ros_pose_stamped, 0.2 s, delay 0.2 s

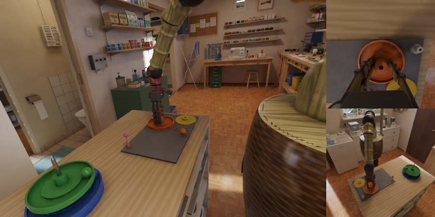R 688 -264 50, -1 0 -100, 18 -98 -1, 53. Base. Camera 174 428 458, 53 -76 -37, -84 -54 -10
pose: {position: {x: 0.6879, y: -0.2637, z: 0.0497}, orientation: {x: -0.996, y: -0.089, z: 0.002, w: 0.003}}
gripper: {position: 0.0530}
base: {forward: 0.0000, left: 0.0000, turn_left: 0.000}

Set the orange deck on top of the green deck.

pose: {position: {x: 0.6872, y: -0.2633, z: 0.0473}, orientation: {x: -0.996, y: -0.089, z: 0.002, w: 0.002}}
gripper: {position: 0.0270}
base: {forward: 0.0002, left: -0.0001, turn_left: 0.000}
